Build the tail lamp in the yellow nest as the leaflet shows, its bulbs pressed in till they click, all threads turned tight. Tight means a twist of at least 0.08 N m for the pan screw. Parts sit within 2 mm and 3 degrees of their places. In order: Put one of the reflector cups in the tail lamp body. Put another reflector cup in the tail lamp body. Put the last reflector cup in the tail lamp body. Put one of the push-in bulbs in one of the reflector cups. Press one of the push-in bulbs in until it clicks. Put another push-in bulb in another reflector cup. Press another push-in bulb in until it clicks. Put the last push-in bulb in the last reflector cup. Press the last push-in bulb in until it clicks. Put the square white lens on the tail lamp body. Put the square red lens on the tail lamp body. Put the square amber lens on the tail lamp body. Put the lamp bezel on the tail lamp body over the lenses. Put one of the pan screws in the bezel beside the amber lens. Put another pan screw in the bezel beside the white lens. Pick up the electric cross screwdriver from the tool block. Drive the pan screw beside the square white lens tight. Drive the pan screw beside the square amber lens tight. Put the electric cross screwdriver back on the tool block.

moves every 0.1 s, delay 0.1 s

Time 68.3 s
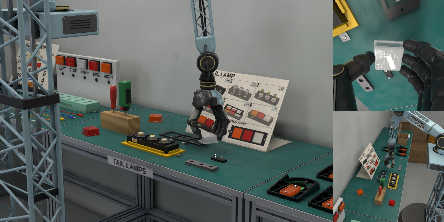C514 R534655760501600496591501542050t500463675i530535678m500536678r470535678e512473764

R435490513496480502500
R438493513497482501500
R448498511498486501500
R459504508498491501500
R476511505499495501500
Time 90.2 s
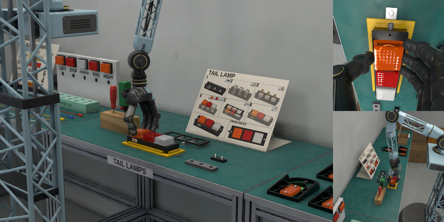C514 R472659788502600492568505574050t500462675i530535678m500535678r470535678e490477802

R499502504501500499500
R500502502503500500500
R500503500506500500500
R501504499507500500500
R500503499506500500500
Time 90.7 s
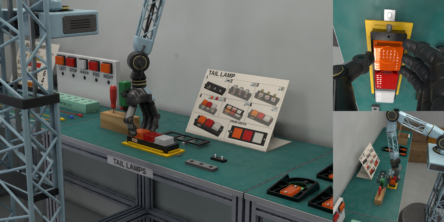C514 R472660788503600497568501574050t500462675i530534678m500535678r470534678e494478797

R500502499504500500500
R500502499
hold
hold
R500500500
hold
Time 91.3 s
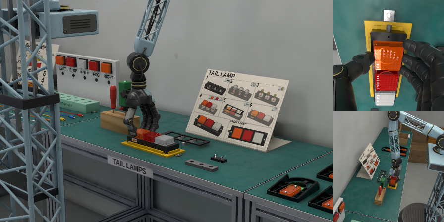C514 R472660788502600501568497574050t500462675i530534678m500535678r470534678e501480789

hold
hold
R500500500
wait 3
Rt500511498i500495499m500494499r500494499
R500501500t500503500i500498500m500498500r500498500
R500502500t500499500i500501500m500501500r500501500
hold
Rt500499500i500501500m500501500r500501500
Ri500501500m500501500r500501500
Rt500497500i500504500m500504500r500503500
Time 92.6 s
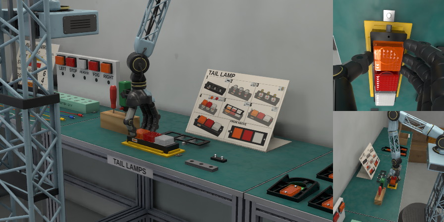C514 R472661788502600502568497574053t500460675i530536678m500537678r470536678e501480788

Rt500495500i500506500m500505500r500506500
Rt500495500r500505500
Rt500498500
R500498500t500499500i500502500m500502500r500502500
R500491500t500496500i500505500m500505500r500505500
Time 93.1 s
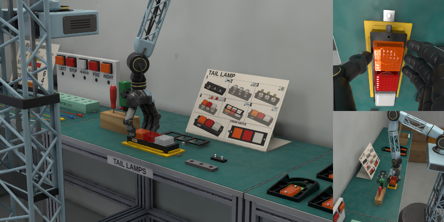C514 R472661788502600502568497574062t500456675i530542678m500541678r470541678e501480788

R502484500t500492500i500508500m500508500r500508500
R510481503t500492500i500508500m500508500r500508500
R521482506
R536486511500501501500
R548490515
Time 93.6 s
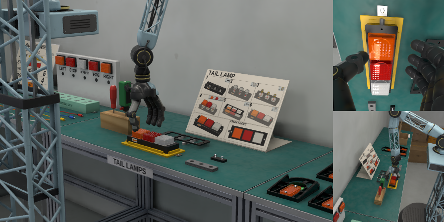C514 R477653790502600502568497574079t500448675i530550678m500550678r470550678e499472788

R557494518500502500500
R557498518500502500500
R552503516
R544508514500501500500
R534514511
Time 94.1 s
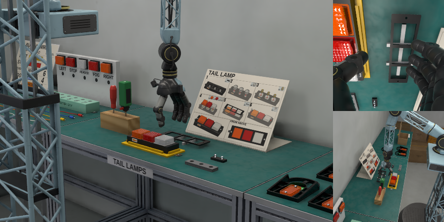C514 R504652798501600502570498572080t500448675i530551678m500551678r470551678e496467789

R524519508
R514520504
R507517502
R502510501501501499500
R500504500
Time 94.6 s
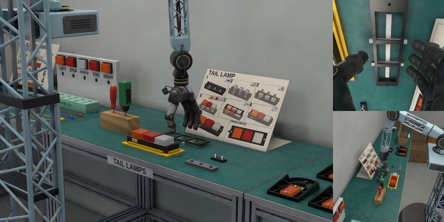C514 R513661801501600501570498571080t500448675i530551678m500551678r470551678e498476791

hold
hold
R498504502500499500500
R497509504500498500500
R497514504500498500500
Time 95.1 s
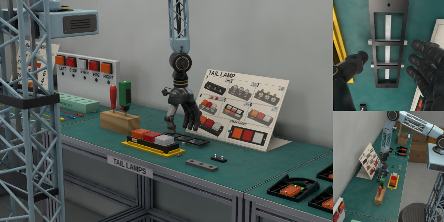C514 R513662802502600502570497571080t500448675i530551678m500551678r470551678e499478791

R499516502500498500500t500502500i500498500m500498500r500498500
R499516500t500505500i500495500m500495500r500495500
R500512500500499500500
Rt500505500i500495500m500495500r500495500
Rt500505500i500495500m500495500r500495500
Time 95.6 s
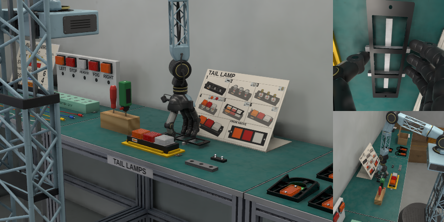C514 R512669802501600502568498573072t500451675i530547678m500546678r470546678e500485792

R500500500i500495500m500495500r500495500
Rt500502500i500499500m500499500r500499500
Rt500509500i500497500m500497500r500497500
Rt500515498i500494499m500494499r500494499
Rt500517498i500493499m500493499r500493499
Rt500517497i500491499m500491499r500491499
R500499501
R500493501
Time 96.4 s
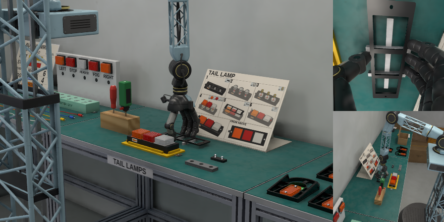C514 R512669802501600502568498573066t500454676i530544678m500543678r470543678e500485792

R499486500
R497477498
R495472496
R492471493
R487474490t500515498i500492499m500492499r500492499
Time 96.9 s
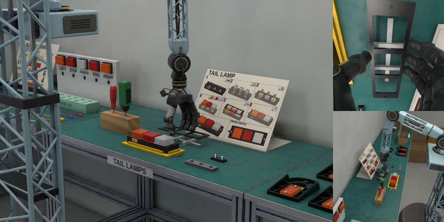C514 R511661802502600502568497573066t500454676i530543678m500543678r470543678e498477791

R482479487
R478484484
R473489480
R468494477
R462498473e510499484
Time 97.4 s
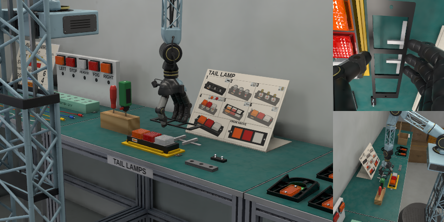C514 R502651794502600502568497573066t500454676i530543678m500543678r470543678e498466786

R459503470e514506482
R462507473e515513483
R469510478e514517487
R480512486e511517492
R489512493e508516496
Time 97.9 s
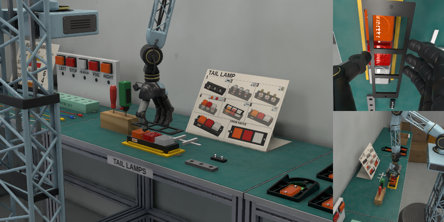C514 R483652781502600502568497573066t500454676i530543678m500543678r470543678e504470778

R496508497e504510499
Re501503500
hold
hold
hold
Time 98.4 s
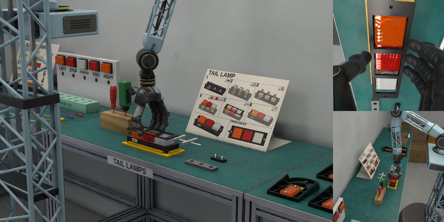C514 R480656779501600502568498573066t500454676i530543678m500543678r470543678e506474777

R501501501499500500500
R501503501
R500504501499500499500
R500504500
R500504500
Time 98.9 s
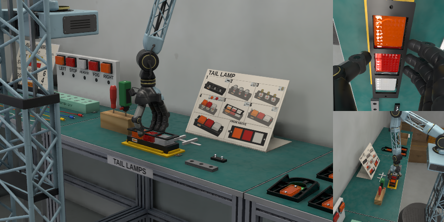C514 R481657780501600501568498573066t500454676i530543678m500543678r470543678e505475779

R500505500
R500506500
R500506500
R500505500
R500505500
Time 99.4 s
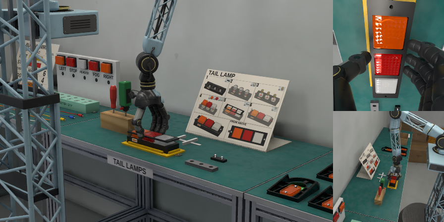C514 R481660780502600501568498573066t500454676i530543678m500543678r470543678e506478780

R500505500
R500506499e504507497
R500506499e504507497
R500506500e503506498
hold
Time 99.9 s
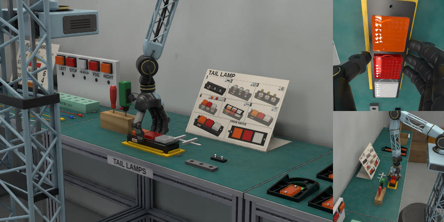C514 R481662779502600501568498573066t500454676i530543678m500543678r470543678e507481779

hold
R500500500
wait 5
Rt500508499i500496500m500496500r500496500
Rt500501500i500499500m500499500r500499500
Rt500499500i500501500m500501500r500501500
hold
Rt500499500i500501500m500501500r500501500
Ri500501500m500501500r500501500
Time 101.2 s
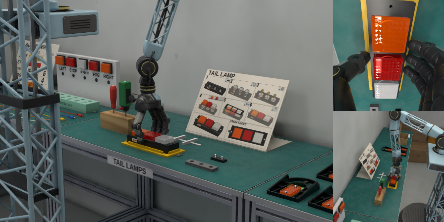C514 R481663779502600501568498573070t500451676i530545678m500545678r470545678e507482779

Rt500496500i500504500m500504500r500504500
Rt500495500i500504500m500504500r500504500
Rt500497500m500504500r500504500
Rt500499500i500502500
R500498500
R500495500
R500492500
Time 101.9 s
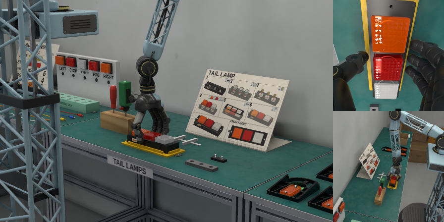C514 R481663779502600501568498573078t500448676i530549678m500549678r470549678e507482779

R500491500
R500493500
R500496500
hold
hold
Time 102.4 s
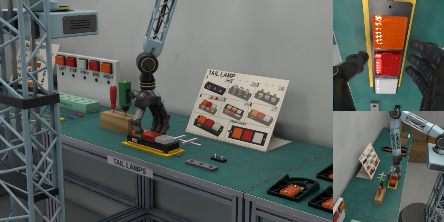C514 R481659779502600501568498573078t500448676i530549678m500549678r470549678e506478779

hold
Rt500499501i500504501m500502501r500503500
Rt500490503i500521501m500511502r500521501
Rt500475504i500540498m500525503r500542497
Rt500465500i500553489m500529501r500554489
Rt500470497i500552479m500525498r500552479
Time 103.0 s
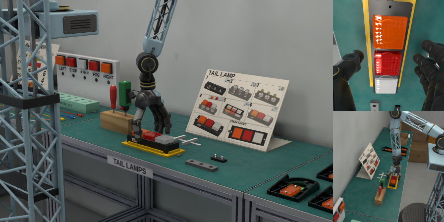C514 R481659779502600501568498573112t500432680i530580679m500568681r470580679e506478779

Rt500485498i500532484m500518497r500531484
Rt500492498i500517488r500516488
Rt500495498i500507494r500507494
Rt500497499
R500498500t500501499m500497500
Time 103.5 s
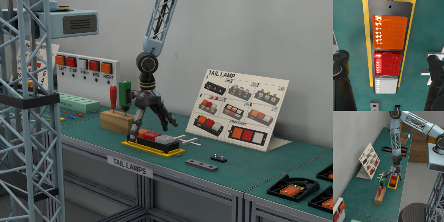C514 R481659779502600501568498573152t500408676i530623658m500591678r470621660e506478779

R501493499500501500500t500506500m500493500r500503497
R504489497t500509500m500491500r500502498
R508487494500502500500t500510499m500490499
R514488491500503501500t500509499m500490499
R519491488500504501500t500508499m500490499
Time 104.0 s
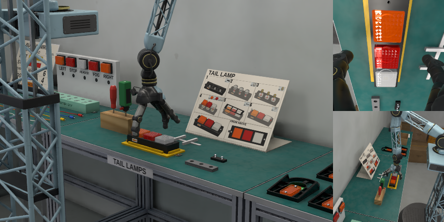C514 R483655778502600501570498572136t500419676i530624657m500578678r470622659e506474777

R523496485500505500500t500507500m500490500
R528499482500506500500t500507500m500490500
R532502480500507500500t500507500m500489500
R536505478500509501500t500507500m500489500
R536508477500510501500t500508499m500489500
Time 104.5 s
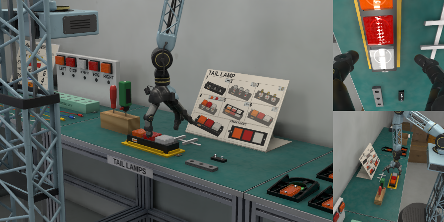C514 R495654771502600501576498565112t500428676i530624657m500564678r470622659e510470767

R537508477500510500500t500508499m500489500
R536509477500510500500t500509500m500489499
R537509476500510500500t500509500m500489493
R537510476500510500500t500509500m500489488
R537509477500510500500t500509500m500489485
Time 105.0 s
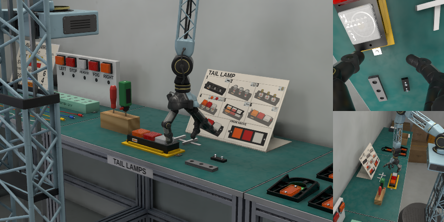C514 R516659758501600500587499549079t500441676i530624657m500543673r470622659e515473754

R536509477500510500500t500509500m500490489
R536509477500509500500t500510495m500490494
R533509478500508500500t500511490m500490498
R530508481500506500500t500511486m500490500
R526506484500505500500t500510486
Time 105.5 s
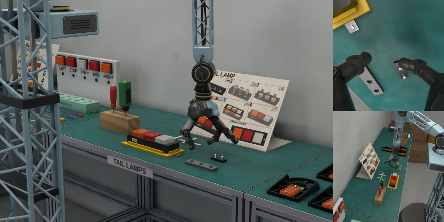C514 R534663746499600500594500535046t500457669i530624657m500527660r470622659e519479745

R522505487500504499500t500510491m500495500
R517504489500503499500t500508496m500495500
R512503492t500506500
R508502495t500505501m500498500
Rt500506501
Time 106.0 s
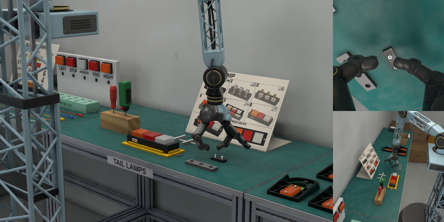C514 R543666741500600500595500530025t500470658i530624657m500519660r470622659e521483741

R501500499t500506500
Rt500505500
Rt500505500
R500502500t500501499i500499501m500497499r500502498
R501507500t500502500i500501500m500500499r500503497
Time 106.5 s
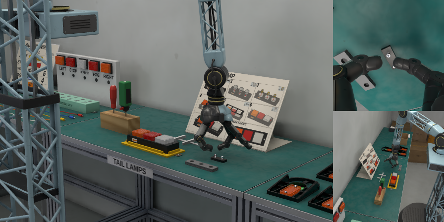C514 R543666740500600500595500530018t500477658i530624657m500518660r470622659e521483741

R501511499500501500500t500502500m500501500r500504496
R501513499t500502500
R501511500
R500509501
R499507500
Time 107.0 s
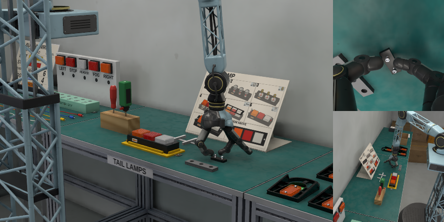C514 R544671740500600500596500529016t500479658i530623658m500519660r470622660e522488741

hold
hold
Rt500501500m500499500r500503497
Rt500505500m500495500
hold
Rt500505500m500495500
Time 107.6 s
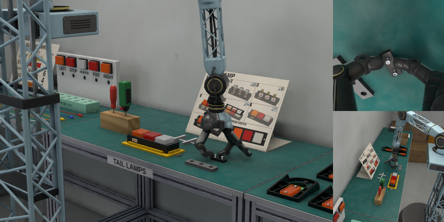C514 R544673740500600500596500529013t500480658i530623658m500517660r470621660e523490741

Rt500504500m500495500
Rt500501500m500498500
Rt500500499i500500499m500498498r500503497
Rt500501498i500497503m500497497r500499500
Rt500502498i500495504m500495498r500497502
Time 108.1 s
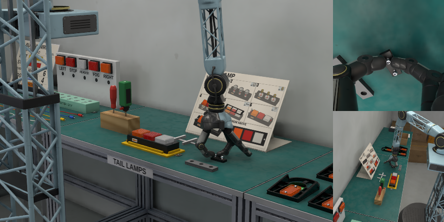C514 R544673740500600500596500529006t500484658i530623659m500513660r470620661e523490741

Ri500496504m500496499r500497502
Ri500496503r500499500
Ri500496503r500502499
hold
hold
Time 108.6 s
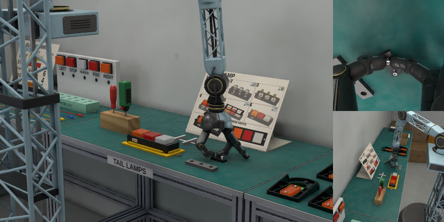C514 R544673740500600500596500529005t500484657i530613666m500512660r470610669e523490741

R500494500
R499486502
R494477507500498500500
R487473515500496500500
R478475527500495500500
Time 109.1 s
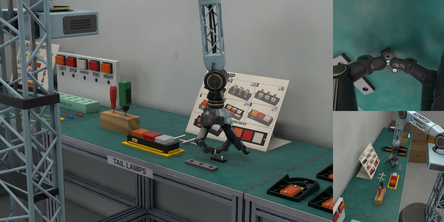C514 R543668741500600500595500530005t500484657i530610669m500512660r470613667e521485741

R469481537499493501500
R462487544499492501500
R459491547500491500500
R456494546500490500500
R455495543500489501500
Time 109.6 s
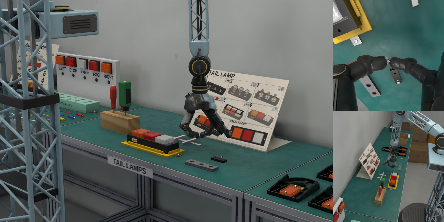C514 R527658759500600500591500541005t500484657i530610669m500512660r470613667e515474756

R452496542500489501500
R449496538500489501500
R446496533500489500500e482496535
R445495530500490500500e483497531
R443496527500490501500e482498531
